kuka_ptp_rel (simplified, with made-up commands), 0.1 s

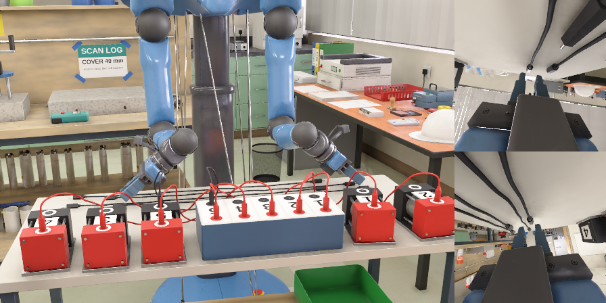R joints -10 5 103 -53 -109 -98, 455 -319 879, 0 -76 -64, 100 1 0, 22. L joints -3 3 105 -52 -104 -102, 450 368 880, 0 77 -64, -100 0 0, 22. Torso joints 657. Base. Camera 1793 -228 1399, -95 14 -29, 15 99 -1

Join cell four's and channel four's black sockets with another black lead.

R: PTP_REL {A1 0.62, A2 -0.14, A3 -0.75, A4 0.28, A5 1.02, A6 0.37}
L: PTP_REL {A1 0.49, A2 0.04, A3 -0.88, A4 0.22, A5 0.90, A6 0.38}
